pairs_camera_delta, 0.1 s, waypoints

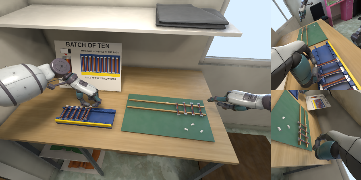R 468 80 675, 10 34 94, -80 -53 27, 0, tips 44 96 117, 40 136 149, 8 49 80. L -244 90 732, 2 81 58, -100 1 3, 3, tips 24 -41 133, 27 -73 136, 9 -56 79. Base. Head 0 46. Camera 629, 0 -70 -72

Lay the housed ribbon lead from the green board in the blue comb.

R: position x=-1 y=+0 z=-1 rotation rx=+0.1 ry=-0.1 rz=-0.4 thumb thumb_x=+0 thumb_y=+1 thumb_z=+1 index index_x=+0 index_y=+0 index_z=+1 middle middle_x=+0 middle_y=+0 middle_z=+0 | L: position x=-2 y=+5 z=+7 rotation rx=+1.9 ry=-3.3 rz=-0.2 grip=-2 thumb thumb_x=+1 thumb_y=-5 thumb_z=-2 index index_x=+1 index_y=+5 index_z=-3 middle middle_x=+0 middle_y=+0 middle_z=+0 | base forward=+0 left=+0 turn_left=+0.0 | head pan=+0.2 tilt=+0.1
